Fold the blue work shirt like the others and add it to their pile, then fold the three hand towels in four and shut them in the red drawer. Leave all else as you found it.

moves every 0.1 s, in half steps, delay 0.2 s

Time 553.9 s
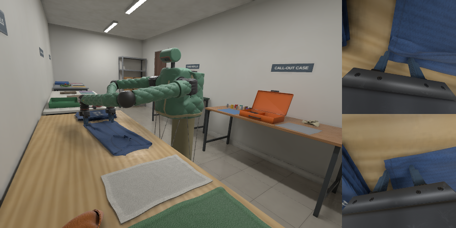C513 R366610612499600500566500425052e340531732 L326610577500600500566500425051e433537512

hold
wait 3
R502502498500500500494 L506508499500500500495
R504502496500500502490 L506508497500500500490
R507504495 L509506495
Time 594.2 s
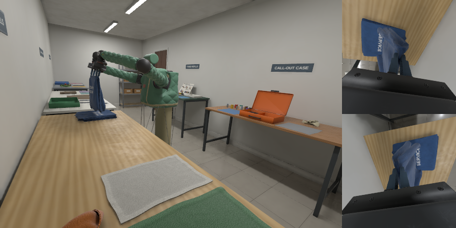C513 R299513668478596483575528560007e273485795 L328513633479596483426472439007e449480582

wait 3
R496498496 L496498496
R487498489 L487498489
R474500477 L474500477
R463502468 L463502468
R455502462498500502500 L455502462498500502500
R453500461 L455502462e469510507
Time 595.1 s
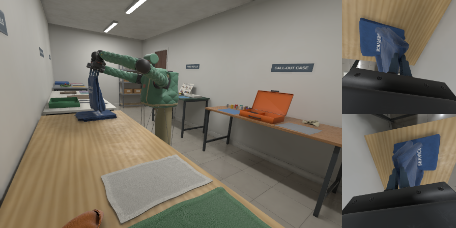C513 R296513666478596483575528560007e273486793 L325513630479596483426472439007e447481582

R455500462 L455500462e467508509
R455500462 L455500462e465512509
R455500462498498502500 L455502464498500502500e465516509
R453500461 L453502461e463514511
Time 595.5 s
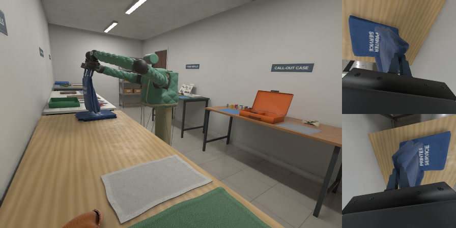C513 R286514657477596482575529560007e273487788 L315514622478596482426472439007e442482584

R453502461 L454502459e459516512
R454502459 L453500461500498504500e461514512
R454502459 L453502461
R455502462498500504500e506504458 L455500462498500502500
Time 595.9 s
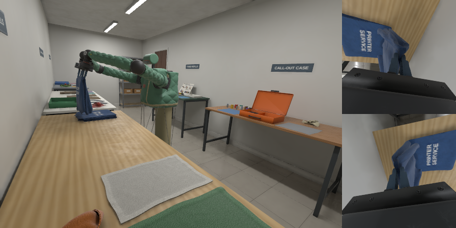C513 R275515649477596482574529560007e273488782 L304515613478596481426471440007e436483586

R461504466 L459506466
R466510473 L467512471498500502500
R480526482498498502500 L480528482
R493540491 L493540491498500504500
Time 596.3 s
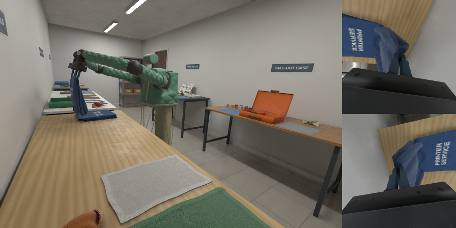C513 R265517641476595481574530560007e274488776 L294517605477595481426470440007e429484588

R504550502498500502500 L506550503e494530495
R515550509498500504500 L515548509498498504500
R526540519498500504500 L526540519
R534532527498500504500 L534534527498500504500
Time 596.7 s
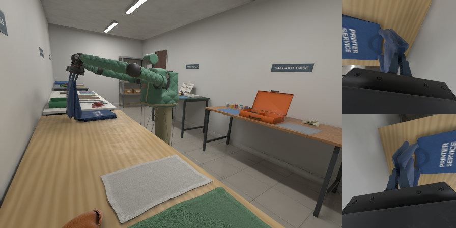C513 R262525638476595480573532560007e274493775 L291525603475595480427468440007e429489587

R539522532498500504500e494518520 L541522532496500504500
R547516537496500504500e496510522 L545516536498500504500
R549516539496500504500 L547518537498500504500
R547520537498500504500 L547522535498500504500
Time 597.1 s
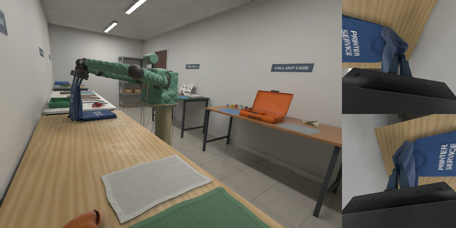C513 R267533642473594478573534560007e272497781 L296533607473594478427466440007e434492584

R541528532498500504500 L543528534496500504500e517518490
R539534530498498504500 L541534530496500504500e517520490
R539538532498498504500 L539538532498500504500e515520491
R539540532496500504500 L539538532498500504500
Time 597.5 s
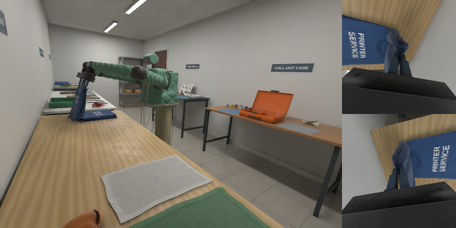C513 R278538651470592476571539558007e271498788 L307538615470592475429461442007e440494581

R539536530495500506500 L537536532497500506500
R539536532 L539538532497500506500
R539538530498500504500 L539538530496500504500
R539540530496500504500 L539538530496500504500
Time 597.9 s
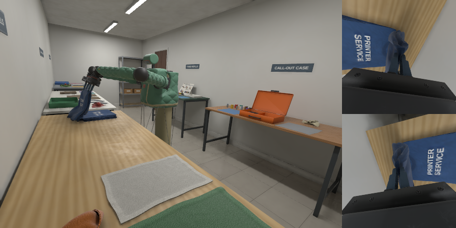C513 R285547657467590473570543557007e270502794 L314547622467591473430458443007e445497579

R537538530495500506500e499518510 L537538530498500504500
R537538532 L539538530498500504500
R539536530498500504500 L539538530496498504500e504520496
R539538530498500504500 L539538530496498504500e504520496
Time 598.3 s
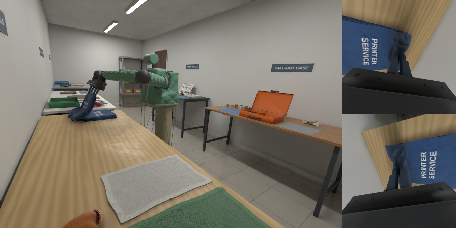C513 R293556664464589470569546556007e270506798 L322556628464589471431454444007e449502578

R537538530498500504500 L537538530498500504500e509524495
R535540529498500504500 L537540530498500504500
R537542530496500504500 L535542529498500504500
R537542530496500504500 L535542529496500504500
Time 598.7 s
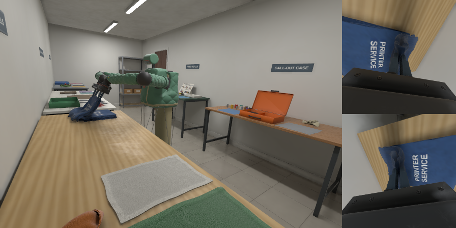C513 R301564670462587469567549555007e270510801 L330564634462587469433451445007e452505577

R535542529497500506500 L538544528496500504500
R536542527497500506500 L536542527498500504500
R536542527498500504500 L536542527498500504500
R536542527498500504500 L536542527498500504500e500530498
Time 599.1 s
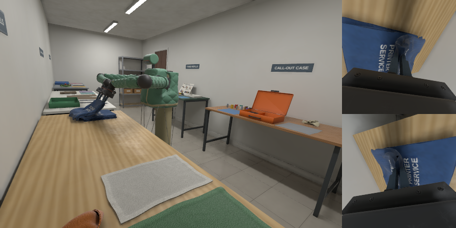C513 R307572675460585467566552554007e269516804 L336572640460585466434448446007e453511576

R536542527498500504500 L536542527496500504500
R536542527496498504500 L536540527496500504500
R535544529 L535544529498500504500
R533540529498500502500 L534542527
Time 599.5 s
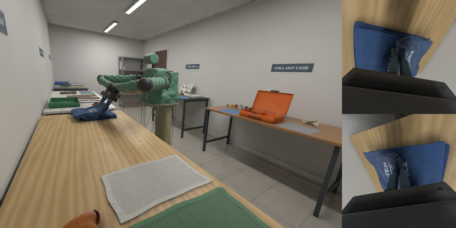C513 R315583682456583465564556553007e270521804 L344583646457583465436444447007e453517576

R536542527e503528494 L536542527498500502500e496532502
R532538525500500504500 L534538525498500502500e496526502
R524528518 L524528520
R517516512 L517518512
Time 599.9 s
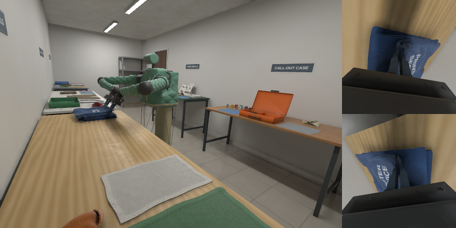C513 R322593687456582463563558552007e270528805 L351593652455582463437442448007e453524576

R509508507500500500500 L509508507
hold
hold
hold
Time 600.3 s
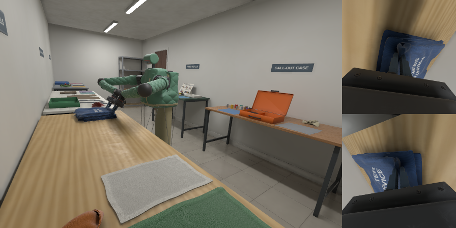C513 R325597690454581463562559552007e270531804 L355597655455581463437441449007e452527576

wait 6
R506498503 L504498502
R508498505 L508500505
R513500509500500498500 L513500509
R515502511 L517502512502500498500
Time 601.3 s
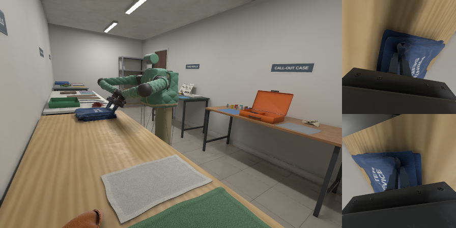C513 R326597691455581463562559552007e270531804 L355597655455581463437441449007e452527576

R515500511502500498500 L515502511
R509500507 L509500507
R506498503 L506500503
hold
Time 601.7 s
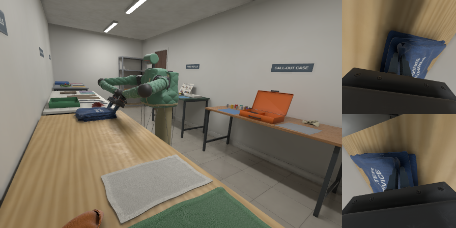C513 R328598693455582463563558552007e270532805 L357598657455582464437442448007e452528576

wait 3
R504498502500500500525 L504500502500500498525
hold
L502498500
hold
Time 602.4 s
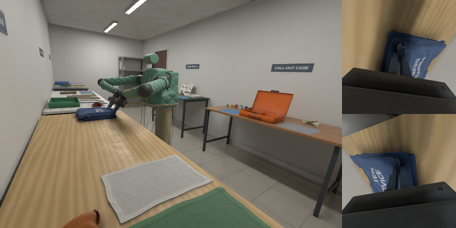C513 R328598693455582463563558552007e270532805 L358598657455582464437442448013e452528576

hold
hold
R504494500500500498500 L504494502502500500500
R508488505504500496500 L507488507504500496500
R511474509509500491500 L513474509507500491500
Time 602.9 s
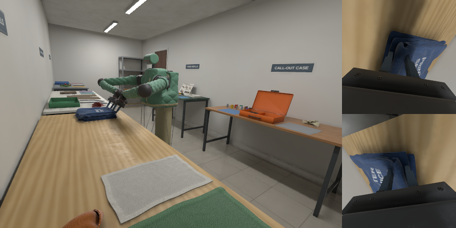C513 R329598693456582464563557552032e270533805 L358598657456582464436443448032e452528576

R517458514511500485500 L517458512511500485500
R515446511516500481500 L515446509516500481500e508458497
R506442505518500480500 L506442503518500480500
R493440493516500479504e498456504 L495440489518500480504
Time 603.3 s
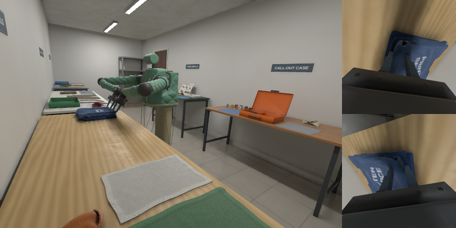C513 R330593694461586468567550555032e270529805 L360593659461586468433450446032e453525576

R479442484516500481500e498458500 L484444478516500481500
R468444475516500483506 L477444470514500483510
R461448470514500483500 L472448461513500485500
R455446468511500485506 L468446455513500485515
